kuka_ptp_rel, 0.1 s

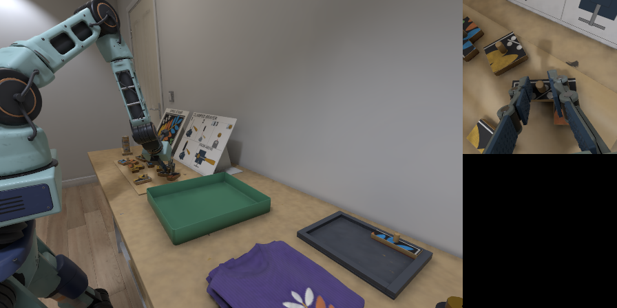R joints -42 49 -16 127 148 46 19, 476 319 50, 45 56 -70, 78 -63 0, 27. Torso joints 397. Base. Camera 137 -635 385, 57 78 -27, 81 -59 0

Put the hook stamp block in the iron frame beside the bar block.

PTP_REL {A1 0.02, A2 0.04, A3 0.02, A4 -0.05, A5 -0.04, A6 -0.02, A7 0.03}
GRIP(0.0)
